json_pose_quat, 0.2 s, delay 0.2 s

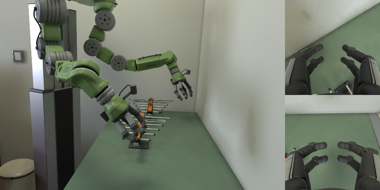R 607 -335 176, 63 29 -72, 42 -91 0, 22, tips 19 -19 131, 18 19 131, -18 19 131, -18 -19 131. L 539 370 166, 51 -10 -85, -18 -98 1, 46, tips 18 31 147, 18 -31 147, -18 -31 147, -18 31 146. Base. Camera 907 -942 444, -44 88 -20, 89 45 4
{"right": {"position": [0.607, -0.335, 0.176], "rotation": [0.081, -0.904, -0.199, -0.368], "gripper": 0.022, "thumb": [0.019, -0.019, 0.131], "index": [0.018, 0.019, 0.131], "middle": [-0.018, 0.019, 0.131], "ring": [-0.018, -0.019, 0.131]}, "left": {"position": [0.539, 0.370, 0.166], "rotation": [0.028, 0.959, -0.085, 0.268], "gripper": 0.046, "thumb": [0.018, 0.031, 0.147], "index": [0.018, -0.031, 0.147], "middle": [-0.018, -0.031, 0.147], "ring": [-0.018, 0.031, 0.146]}, "base": [0.000, 0.000, 0.000]}

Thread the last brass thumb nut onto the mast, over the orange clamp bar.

{"right": {"position": [0.607, -0.334, 0.177], "gripper": 0.023, "thumb": [0.019, -0.020, 0.131]}, "left": {"position": [0.499, 0.394, 0.159], "rotation": [-0.003, 0.985, 0.019, 0.169]}}
